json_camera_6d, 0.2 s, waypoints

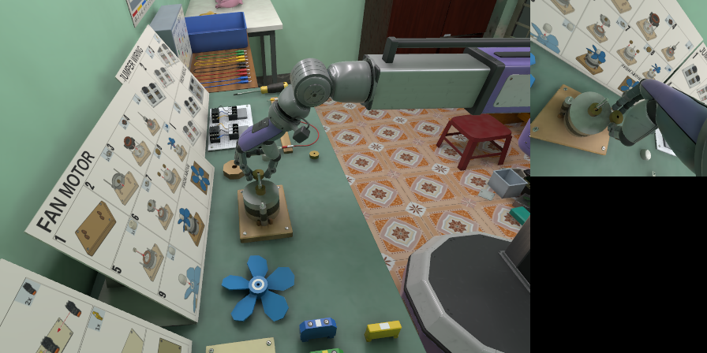R -15 -7 702, 8 75 66, -99 -1 13, 24, tips 14 28 121, 24 67 123, 6 67 123, -8 31 74, -17 30 65. Base. Camera 538, -7 -76 -65
{"arm": {"position": [-0.015, -0.007, 0.702], "rotation": [-0.099, 0.660, -0.744, -0.992, -0.006, 0.126], "gripper": 0.024, "thumb": [0.014, 0.028, 0.121], "index": [0.024, 0.067, 0.123], "middle": [0.006, 0.067, 0.123], "ring": [-0.008, 0.031, 0.074], "little": [-0.017, 0.030, 0.065]}, "base": [0.000, 0.000, 0.000]}

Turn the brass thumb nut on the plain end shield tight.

{"arm": {"position": [-0.015, -0.008, 0.703], "rotation": [0.387, 0.583, -0.715, -0.920, 0.301, -0.252], "gripper": 0.028, "thumb": [0.013, 0.026, 0.121], "index": [0.023, 0.068, 0.123], "middle": [0.007, 0.069, 0.123], "ring": [-0.008, 0.031, 0.074], "little": [-0.017, 0.030, 0.066]}, "base": [0.000, 0.000, 0.000]}
